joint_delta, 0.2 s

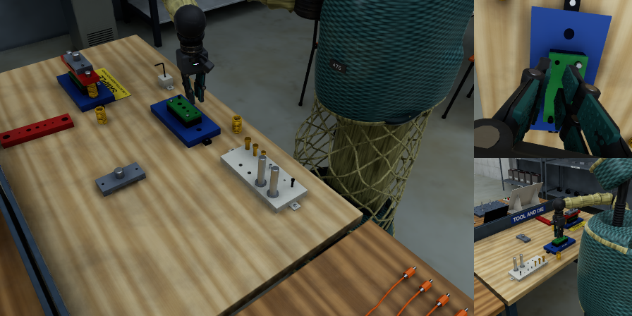R joints 93 65 92 131 -87 -93 -9, 556 -253 942, 1 0 -100, 97 -26 1, 16. Torso joints 586. Base. Camera 1162 623 1632, -50 -56 -67, -75 66 1

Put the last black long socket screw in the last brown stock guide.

R530438490500524502562500 T486 B500500500
